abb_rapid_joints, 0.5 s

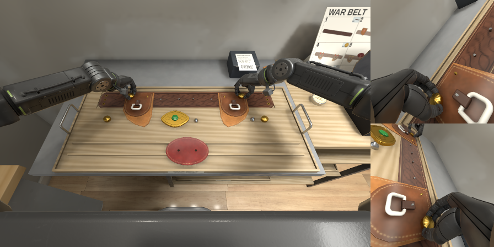R joints 75 51 -94 79 102 -39 -31, 591 -241 32, 0 -1 -100, 66 76 0, 20, tips 13 23 104, 21 56 106, 5 55 105, -8 33 50, -18 33 45. L joints 73 52 -92 92 57 -43 36, 590 230 32, -1 1 -100, -95 30 1, 20, tips 13 -23 104, 20 -55 106, 5 -56 105, -8 -34 50, -18 -33 45. Torso joints 796. Base. Head 0 58. Camera 124 0 551, 53 0 -85, 0 -100 0
T_ROB_R: MoveAbsJ [74.9,51.3,-93.7,79.2,101.7,-39.0,-30.7], vmax, fine, tool0;
T_ROB_R: g_MoveTo 19.7;
T_ROB_R: Set_thumb [12.6,23.4,104.4];
T_ROB_R: Set_index [20.6,56.0,105.7];
T_ROB_R: Set_middle [5.3,55.4,105.0];
T_ROB_R: Set_ring [-8.1,33.2,50.1];
T_ROB_R: Set_little [-17.7,32.9,45.0];
T_ROB_L: MoveAbsJ [72.6,52.2,-91.8,92.3,56.9,-42.8,35.9], vmax, fine, tool0;
T_ROB_L: g_MoveTo 19.6;
T_ROB_L: Set_thumb [13.1,-23.4,104.3];
T_ROB_L: Set_index [20.3,-54.9,105.7];
T_ROB_L: Set_middle [5.5,-56.5,105.3];
T_ROB_L: Set_ring [-8.0,-33.9,50.1];
T_ROB_L: Set_little [-17.6,-33.1,44.9];
Set_torso [795.9];
Set_base [0.0,0.0,0.0];
Set_head [-0.1,57.9];

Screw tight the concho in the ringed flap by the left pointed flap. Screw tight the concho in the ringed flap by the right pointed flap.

T_ROB_R: MoveAbsJ [79.3,53.2,-101.3,91.9,59.9,-37.6,36.4], vmax, fine, tool0;
T_ROB_R: g_MoveTo 4.9;
T_ROB_R: Set_thumb [15.5,37.6,100.2];
T_ROB_R: Set_index [18.9,46.3,103.2];
T_ROB_R: Set_middle [5.2,49.6,103.0];
T_ROB_R: Set_ring [-8.1,33.7,48.4];
T_ROB_R: Set_little [-17.8,34.3,43.4];
T_ROB_L: MoveAbsJ [71.8,50.8,-88.8,80.4,96.9,-40.8,-27.0], vmax, fine, tool0;
T_ROB_L: g_MoveTo 5.1;
T_ROB_L: Set_thumb [13.6,-37.4,100.3];
T_ROB_L: Set_index [19.0,-46.4,103.6];
T_ROB_L: Set_middle [5.3,-49.0,102.9];
T_ROB_L: Set_ring [-7.9,-34.8,47.7];
T_ROB_L: Set_little [-17.6,-34.0,43.2];
